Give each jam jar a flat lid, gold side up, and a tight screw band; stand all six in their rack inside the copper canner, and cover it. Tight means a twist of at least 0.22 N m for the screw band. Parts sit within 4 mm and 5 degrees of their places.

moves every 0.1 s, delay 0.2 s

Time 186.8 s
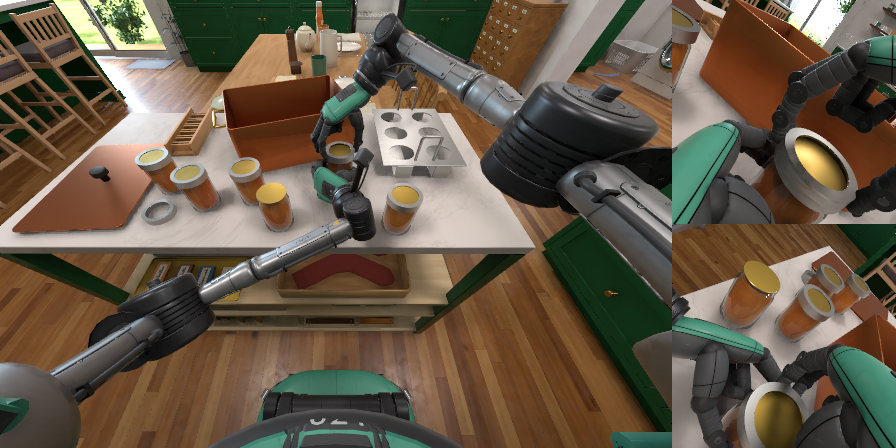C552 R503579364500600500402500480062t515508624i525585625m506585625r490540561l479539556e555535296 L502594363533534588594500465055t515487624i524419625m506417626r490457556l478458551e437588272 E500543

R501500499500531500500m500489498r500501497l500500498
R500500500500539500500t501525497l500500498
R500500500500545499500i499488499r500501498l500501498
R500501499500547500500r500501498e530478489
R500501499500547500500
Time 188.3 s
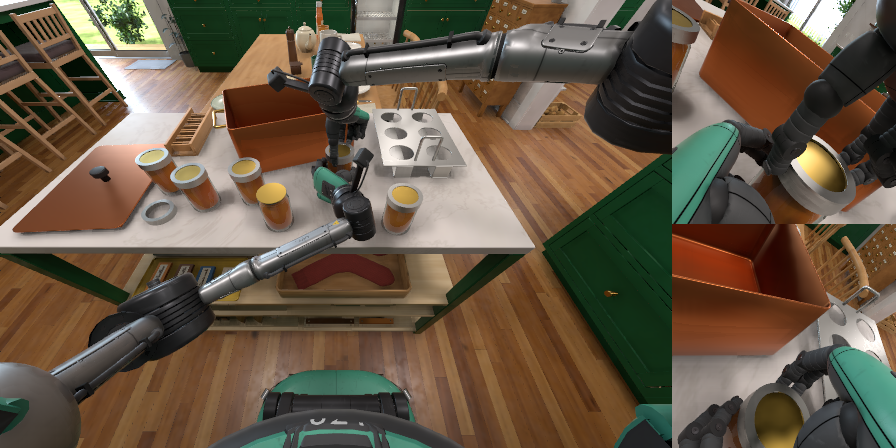C552 R503581364499600500558500581062t514507624i524584625m506584625r490542556l478542551e560517294 L502594363533534588594500465055t515487624i524419625m506417626r490457556l478458551e437589273 E500543

R499500499499539499500
R499501499499519499500
Rt506525497
R500501499499501500500i499489499m500490498
Rt505523498m500490499
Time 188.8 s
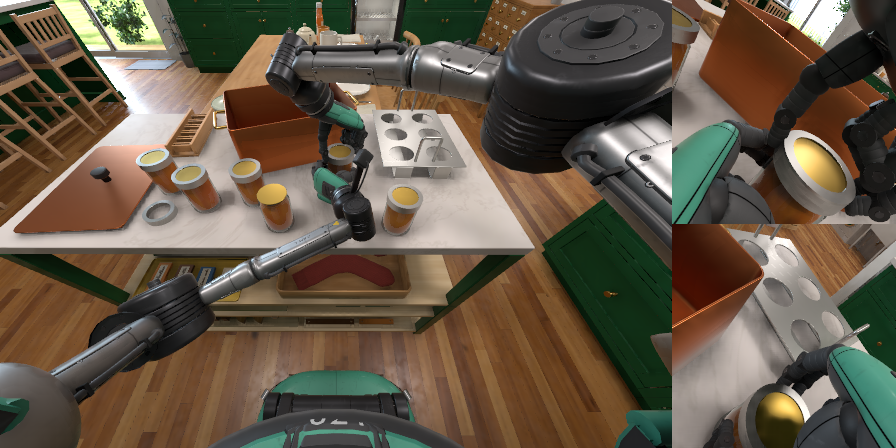C552 R503581364500600500587500549063t514507624i523585626m506585625r490543556l478542551e544522295 L502594363533534588594500465055t515487624i524419626m506417626r490457556l478458551e437588273 E500543

R499500500t502511500i499495500m500495500e500505501
Rt499500500i500500501m501500500e501507501
R500500500t499499500i500501500m500501500
Rt500499500i500502500m500502500
Rt501499500i500503500m500502500
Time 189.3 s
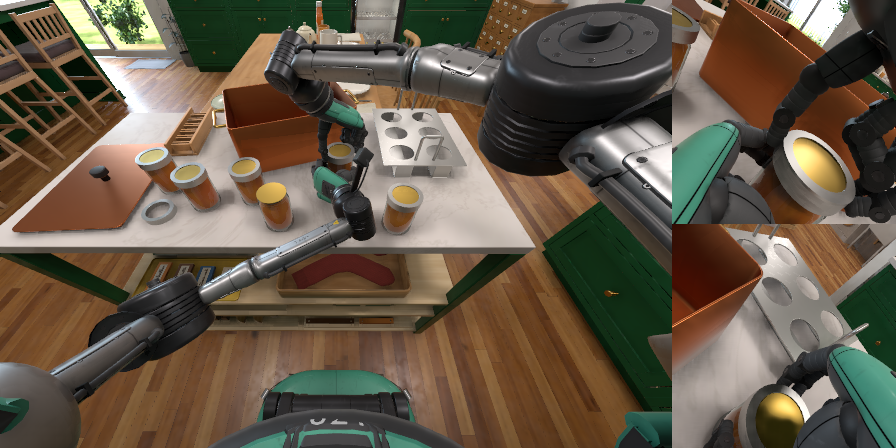C552 R503580364500600500587500549066t513505624i523586626m506586625r490543556l478542551e544523295 L502594363533534588594500465055t515487624i524419625m506417626r490457556l478458551e437588273 E500543

Rt501498500i500504500m500504500
R500500499499488500500t501494500i500506500m500506500r500499502l500499501
R500500499500468500500t501496500r500498506l501498505
R500499499500455501500t501498500r500499504l501498504
R500499498500450501500m501501500r500497504l501499506
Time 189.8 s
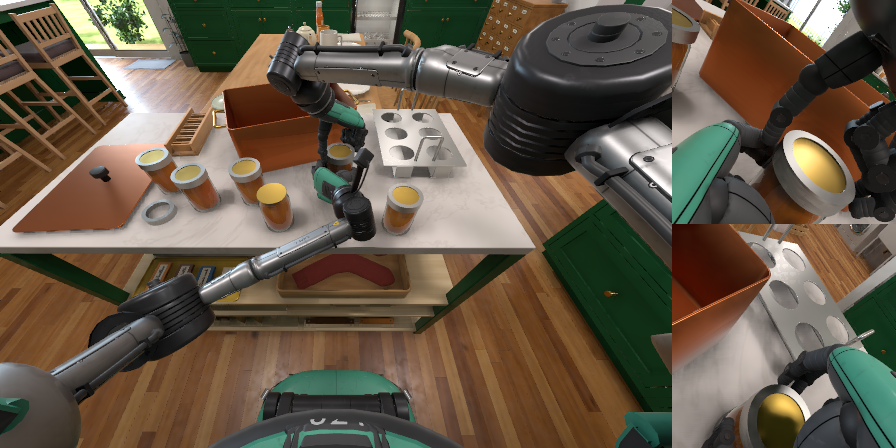C552 R503580364501600500570500572078t514500624i523593626m506592625r490541560l478540554e550522295 L502594363533534588594500465055t515487624i524419626m506417626r490457556l478458551e437588272 E500543

R500499499499450501500r500498504
R500500499499450501500l500499504
R500500499500449501500l500500502e540506492
R500500499500449502500r500500502
R500500500500451502500
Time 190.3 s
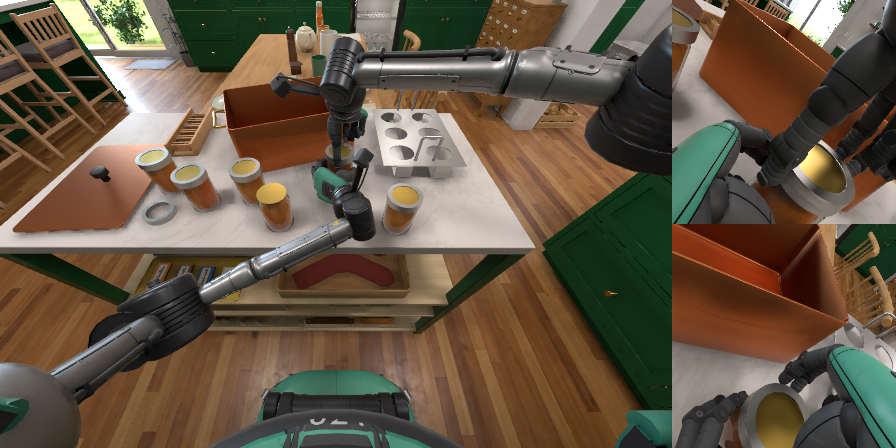C552 R502580364501600499496501600078t515500624i523593626m507593625r490539564l478539559e574522292 L502594363533534588594500465055t515487624i524419625m506417626r490457556l478458551e437588272 E500543

R500500500500453502500r500501501l501500500
R500499500500454501500r500501501
R501499501500454501500
R501500501500453501500
R500500501500452501500e475517509
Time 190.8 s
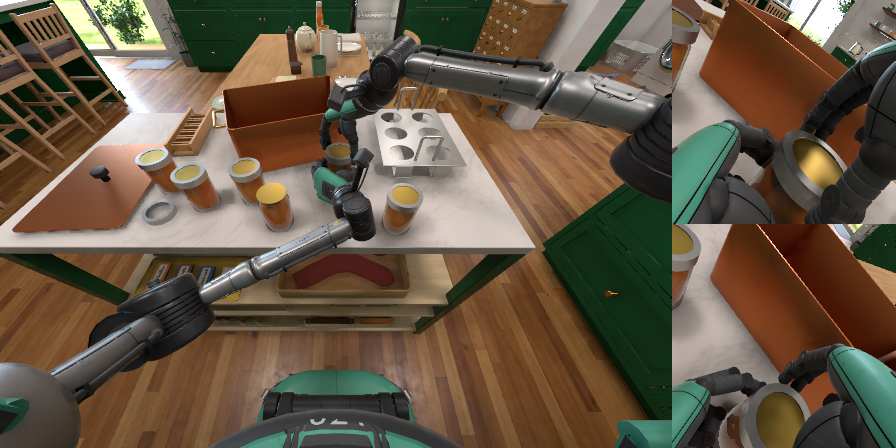C552 R503580364501600500417501556078t515500624i523593626m507593625r490540566l479539559e581531291 L502594363533534588594500465055t515487624i524419625m506417626r490457556l478458551e437588273 E500543

R499500500500453502500t500505500i501498500m500496500
R499499500500459501500t500506500i501497500m500495500
R499500500500466500500t500506500i500497500m500495500
R500499500500470500500t500505500i500497500m500495500
R500500500500480500500t500505500i500497500m500495500
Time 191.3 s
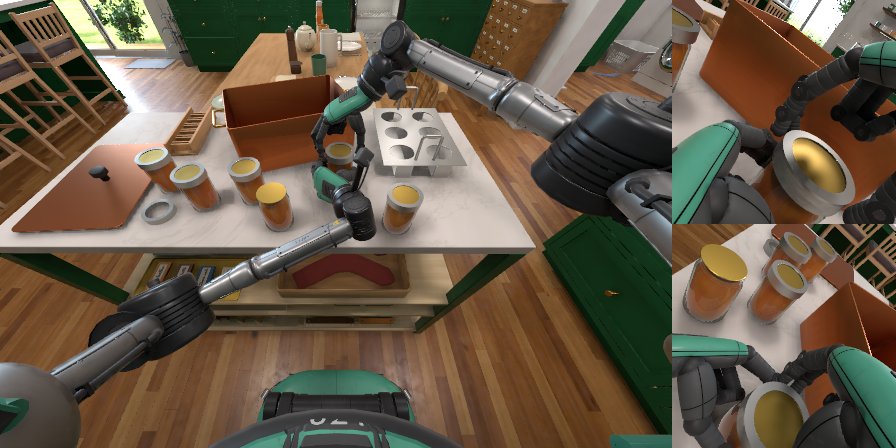C552 R503580364500600500400500492069t515505624i524590626m507588625r490540566l479539559e564536295 L502593363533534588594500465055t515487624i524419625m506417626r490457556l478458551e437588272 E500543

Rt500501500i500497500m500499500
Ri500496500
Rm500501500
Rt500507500i500499500m500497499
Rt501520499i499493500m500490499r500500497l500500498
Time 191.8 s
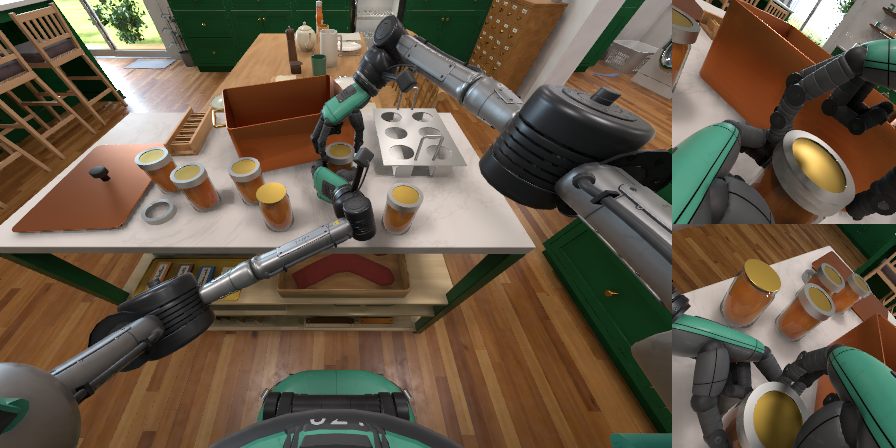C552 R502580364500600500403500475066t515506624i524587626m507587625r490540566l479539559e553535296 L502593363533534588594500465055t515487624i524419625m506417626r490457556l478458551e437588272 E500543

R500500500500501500500t501530496i499487499m499486497
R500500500500511500500t501528497r500500497l501500497
R500500500500523500500r500500497e544503497
R500500499500529500500t501526496m500487498r500500497l501500498
R500500499500535500500t501525497m500488499r500500497l500500498
R500500499500543500500i499489500r500500497l500500498
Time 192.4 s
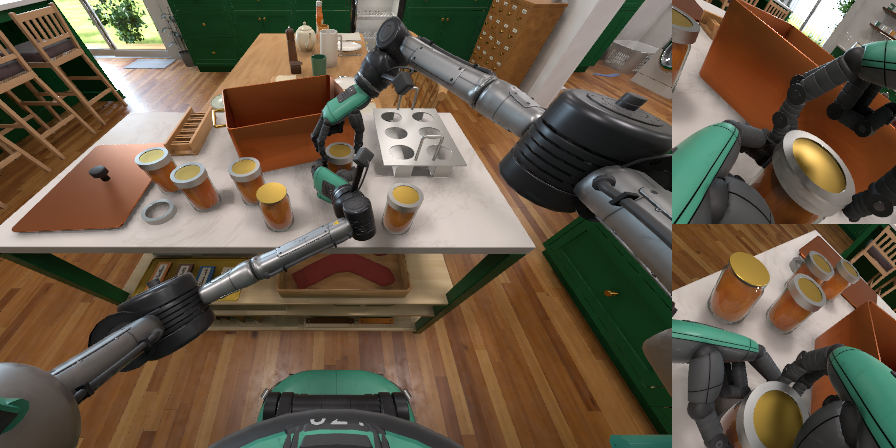C552 R503580364501600500400501501062t515508624i524586625m506585625r490540562l479540556e567536295 L502594363533534588594500465055t515487624i524419626m506417626r490457556l478458551e437588273 E500543

R500500499500547500500e536483489
R500501499500547500500r500501497l500501498
R499501499500546500500t502524497l500501498
R499501499500546500500l500501498
R499501499499547500500i498490499r500501499e489478502
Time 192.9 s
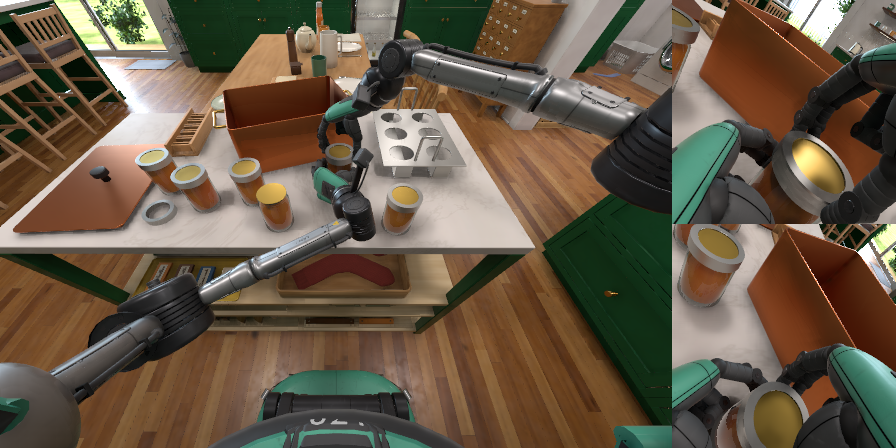C552 R503580364501600500431500572062t515508624i524586626m506585625r490541558l479540553e582528290 L502594363533534588594500465055t515487624i524419626m506417626r490457556l478458551e437588273 E500543

R499501500499548500500
R499501500500550499500
R499501500500551498500m500489498r499501499l500501499e462490509
R499501501499551499500
R499501501499551499500
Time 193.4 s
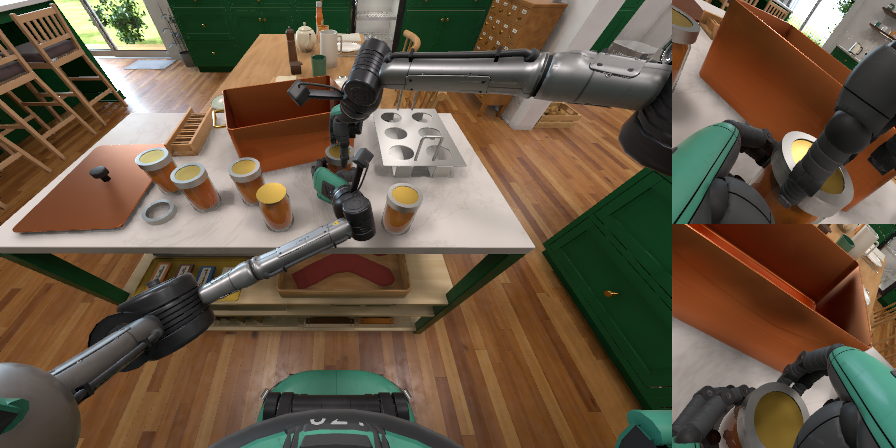C552 R503580364499600500501500600062t514508624i523586625m506585625r490541557l478541552e572520293 L502594363533534588594500465055t515487624i524419626m506417626r490457556l478458551e437588273 E500543

R499501501499551499500e447504506
R499501501499551498500
R499500500499545498500t506525498i499491500r500501500
R500500499499528499500t512525498
Rt517524498m499488498
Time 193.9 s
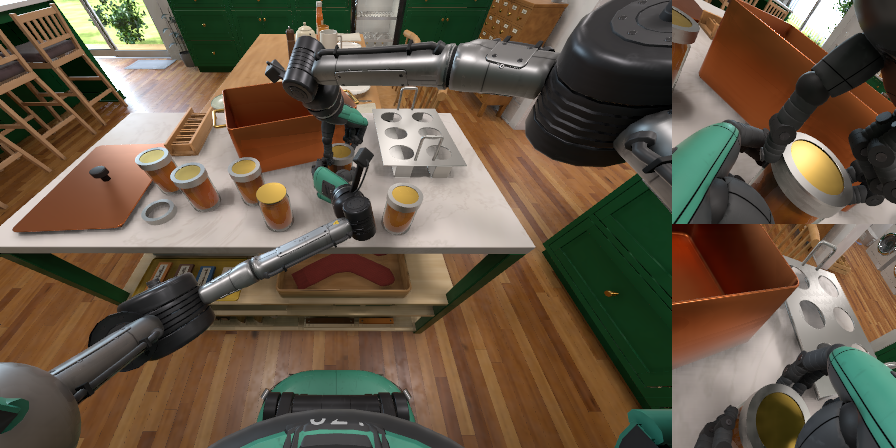C552 R503581364500600500582500557061t505508623i524584625m507585625r490542556l478542551e547523295 L502593363534534588593500464055t514487624i524419626m506416626r490457556l478458551e437588273 E500543

Rt519524498
Rt520524498
Rt513516500i498494500m500493499 Lt502477496i498514498m500514497
Rt502504500i500499500m500499500e498506500 L500500498t500495500i500503500m500503500
Rt498500500i500501500m500501500 Lt500501500i500499500m500499500
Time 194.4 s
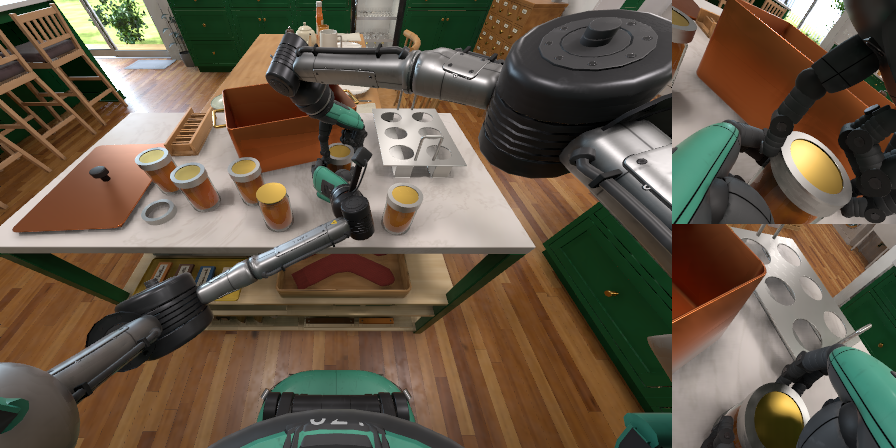C552 R503581364500600500586500551061t507508624i524585625m506584625r490543556l478542551e545524295 L502593363535534587593499463055t514486624i524418626m506416626r490457556l478458551e436588273 E500543

R500499500t499499500i500501500m500502500 Lt500502500i500499500m500499500
Rt501499500i500502500m500502500 L500500498t500502500i500499500m500499500
Rt501499500i500503500m500503500 Lt500502500i500498500m500498500
R500500499500501500500t504494500i500507500m500507500r500499502l500499501 Lt500508500i500494500m500494500r500501502l500501501
R500500499t508493501r500497503l501497503 Lt500512500i499488499m500489499r500502506l501502505
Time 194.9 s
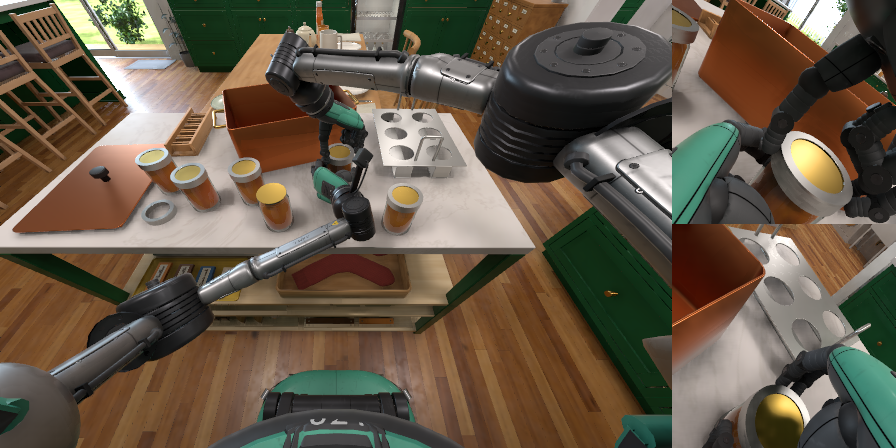C552 R503581364500600500587500549066t504505623i525586625m506587625r490543556l478542551e544525295 L502594363534534588593500464061t514490624i525415626m507413626r490457556l478458551e437589272 E500543

Rt508496501i499504500r500498506l500499504 Lt501509500i499492499m500493499r500501504l500501504
Rt506499501r500499504l500499503 Li499498500m500498499r500503504l501502504
Rt503501500r500500503l500501504 Lt501500500m500502500r500501505l501501504
R499500499t502501500r500500502l501499504 Ll501501504
Rr500500502l501499504 Lr500499503
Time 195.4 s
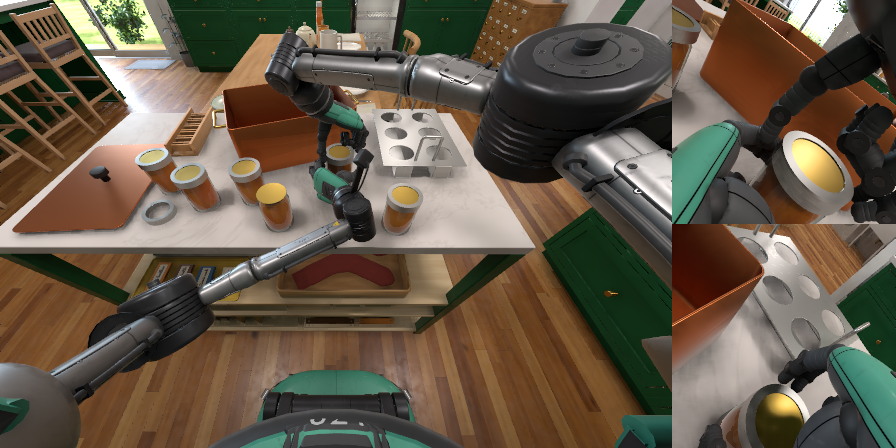C552 R503581364500600500587500549079t513499624i524593626m506593625r490540561l478540555e544525295 L502594363533534588594500465080t515500624i524406625m507405625r490460561l478461556e437589272 E500543

Rr500500502 Lm500501500r500500502
Rr500500502 Lr500500501
Rr500500502 Ll500500501
hold
Rt501500500 Le497495505
Le493488513
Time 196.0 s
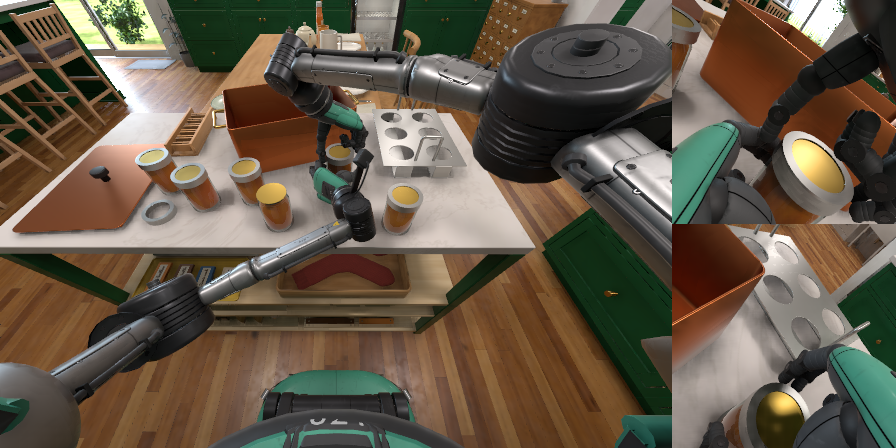C552 R502581364500600500587500549078t514500624i524593626m506593625r490540566l479539559e544525295 L502594363533534588594500465078t515500624i523407626m507407626r490460566l479461560e437589272 E500543

L500499500e490482517
Le491480518
Le494484513
hold
hold
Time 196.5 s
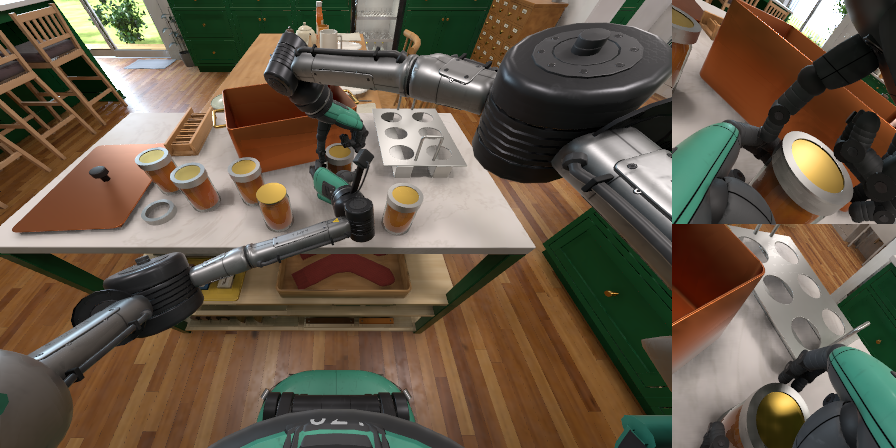C552 R502581364500600500587500549078t515501624i524593626m506593625r490540566l479539559e544525295 L502593363533534588594500465078t515500624i523407626m507407626r490460566l479461560e433581279 E500543

hold
L495494484e492509491
L489486469t500503500i500497500m500497500e486518480
L485474459497501501500e487524472
L483462457494501503500e494525470
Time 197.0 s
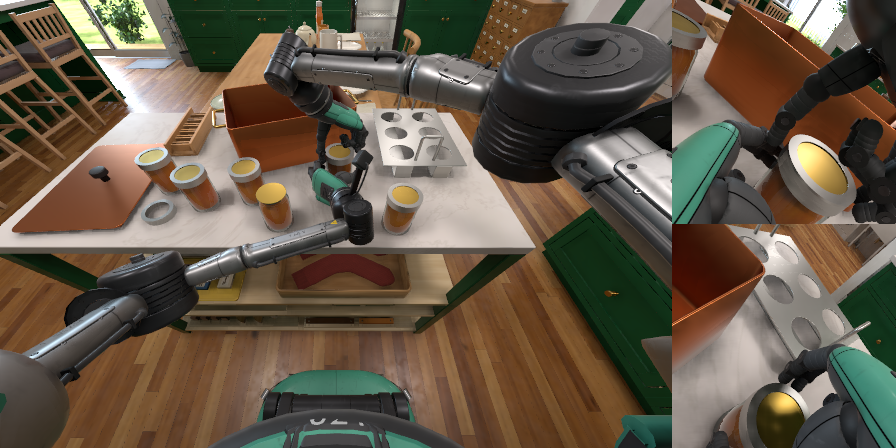C552 R502581364500600500587500549078t515501624i524593626m506593625r490540566l479539559e544525295 L500591356534534588593500464080t515500624i523406626m507406626r490460566l479461560e430584276 E500543

L477455461490501505500e497517479
L470454468487501507500
L457462479485502508500
R500497500 L444473487484502508500e470488500
R498485498501499501500 L436483493484502508500e462487495
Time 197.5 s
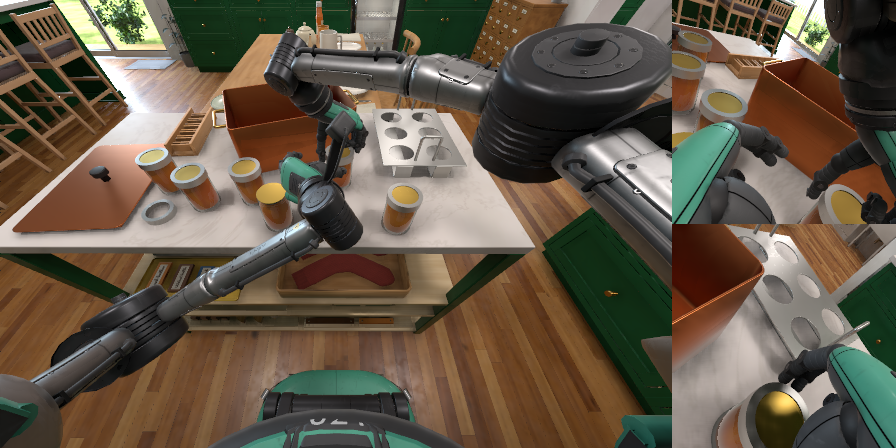C552 R502581364500600500587500549078t515501624i524593626m506593625r490540566l479539559e544525295 L486571339532553578592501462084t515503624i523404626m507404626r490460566l479461560e425589268 E500543

R497473494502497504500t500497500i500502500m500502500 L434488496485502508500e460487490
R493472484506493510500i500503500m500503500 L436493498486501507500e461487486
R489477475511489516500 L439495499487501506500e464487485
R487484469514486520500 L439495500487501506500e466486483
R486491468514484522500 L437495501487502507500e467484482
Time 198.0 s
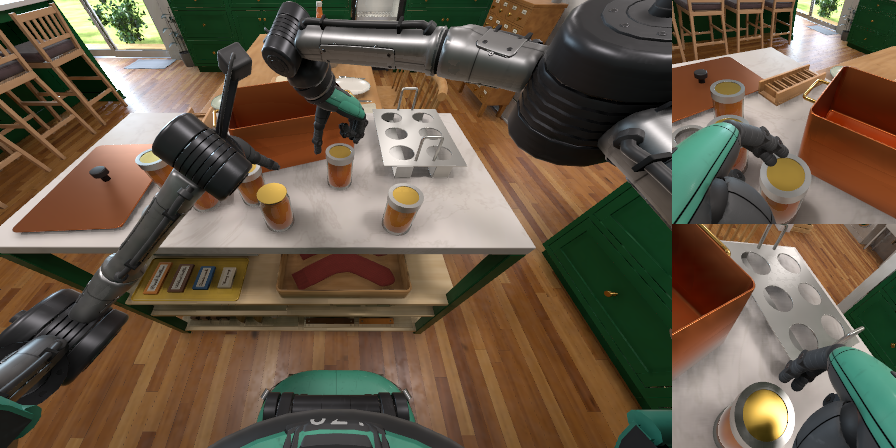C552 R499570358487599509582506557083t515498624i524596626m506596625r490540566l479539560e557519294 L453567336526575560591502458084t515503624i523404626m507404626r490460566l479461560e405583263 E500543

R485499468514484522500 L435495501486502507500e469481482
R485509469515484523500 L434497501486501507500e471481482
R486515471515483523500e545528488 L434500501486501508500e474480482
R487520473515483523500e541534486 L436505501485502508500e477480483
R488524474515483523500 L441516501483502508500
